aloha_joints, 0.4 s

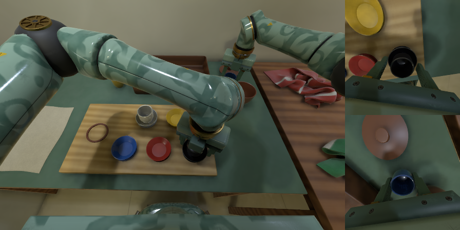R joints 101 28 -95 57 -119 100 -157, 658 -255 32, 0 0 -100, -42 -91 0, 50. L joints 107 -1 -97 112 120 -99 118, 334 -69 62, 0 0 -100, -43 -90 0, 73. Torso joints 217. Base. Head 0 56. Camera 192 0 438, 56 0 -83, 0 -100 0
[1.867, -0.021, -1.690, 1.951, 2.102, -1.726, 2.054, 0.66, 1.757, 0.497, -1.664, 0.992, -2.083, 1.743, -2.745, 0.46, 0.217, 0.000, 0.000, 0.000, 0.000, 0.978]

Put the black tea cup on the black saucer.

[1.985, 0.022, -1.621, 1.960, 2.252, -1.757, 2.026, 0.66, 1.757, 0.496, -1.665, 0.991, -2.083, 1.743, -2.745, 0.42, 0.217, 0.000, 0.000, 0.000, 0.000, 0.978]
